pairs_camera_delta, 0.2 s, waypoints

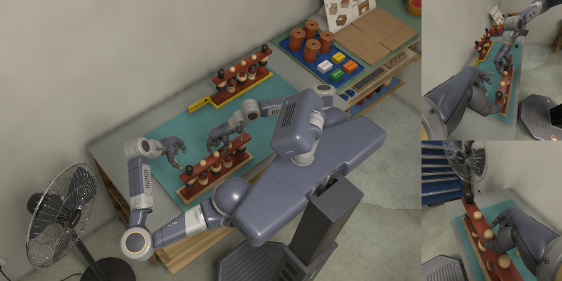R 24 47 1724, -9 86 51, -98 -16 11, 18, tips 15 23 124, 15 70 126, 6 43 67, -10 41 59, -22 40 53. L -111 65 1534, 39 61 69, -28 79 -55, 35, tips 15 -13 124, 15 -82 125, 6 -43 74, -10 -40 66, -21 -39 60. Base. Camera 1650, 1 -57 -82

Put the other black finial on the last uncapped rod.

R: position x=+15 y=-22 z=-12 rotation rx=+0.0 ry=+0.6 rz=+0.8 grip=+8 thumb thumb_x=+0 thumb_y=-8 thumb_z=+0 index index_x=+0 index_y=+8 index_z=+0 middle middle_x=+0 middle_y=+0 middle_z=+4 ring ring_x=+0 ring_y=-1 ring_z=+5 little little_x=+0 little_y=-1 little_z=+3 | L: position x=+0 y=+0 z=+0 grip=+1 thumb thumb_x=+0 thumb_y=+1 thumb_z=+0 index index_x=+0 index_y=+0 index_z=+0 middle middle_x=+0 middle_y=+0 middle_z=+0 ring ring_x=+0 ring_y=+0 ring_z=+0 little little_x=+0 little_y=+0 little_z=+0
